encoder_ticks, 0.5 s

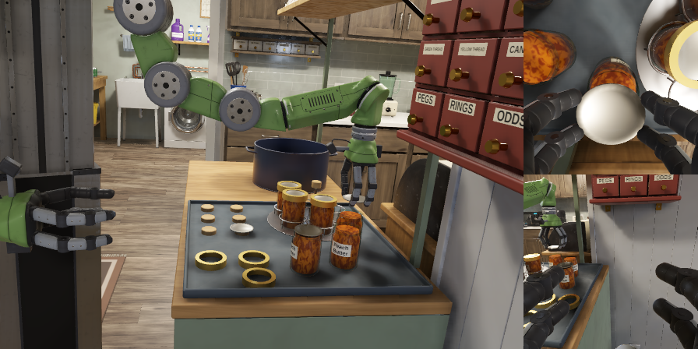R joints 6 -48 78 49 122 -93 16, 443 34 230, 32 95 0, 95 -32 0, 81, tips 18 -49 147, 18 48 146, -18 48 146, -18 -49 147. L joints 59 21 42 44 129 135 44, 359 674 151, 0 0 -100, -89 46 0, 52, tips 18 34 146, 18 -34 147, -18 -33 147, -18 34 146. Torso joints 815. Base. Camera 1091 -131 485, -79 55 -27, 56 83 7
2114,1499,2936,2601,3431,990,2227,81,18,-49,147,18,48,146,-18,48,146,-18,-49,147,2715,2283,2531,2547,3521,3579,2545,52,18,34,146,18,-34,147,-18,-33,147,-18,34,146,815,0,0,2048

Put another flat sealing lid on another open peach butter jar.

2114,1499,2936,2601,3431,989,2227,81,18,-49,147,18,49,146,-18,48,146,-18,-48,147,2719,2269,2484,2571,3569,3508,2545,37,18,31,146,18,-31,146,-18,-30,146,-18,31,146,815,0,0,2048
